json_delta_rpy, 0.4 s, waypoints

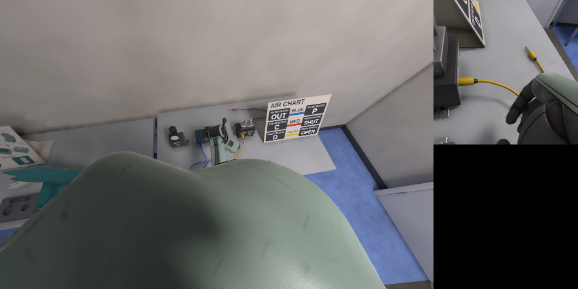R 484 213 921, 22 32 -92, 18 -94 -29, 14, tips 22 33 129, 23 80 131, 8 52 89, -13 49 79. Base. Camera 81 35 1801, 36 25 -90, 57 -82 0

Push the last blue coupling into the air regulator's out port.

{"arm": {"position": {"x": -57.8, "y": 40.8, "z": -28.7}, "rotation": {"roll": -5.3, "pitch": -7.0, "yaw": -14.7}, "thumb": {"thumb_x": 0.1, "thumb_y": -0.8, "thumb_z": -0.2}, "index": {"index_x": -0.2, "index_y": 0.0, "index_z": -0.1}, "middle": {"middle_x": 0.0, "middle_y": -0.6, "middle_z": -0.2}, "ring": {"ring_x": 0.0, "ring_y": 0.0, "ring_z": 0.1}}, "base": {"forward": -0.1, "left": 0.0, "turn_left": 0.0}}
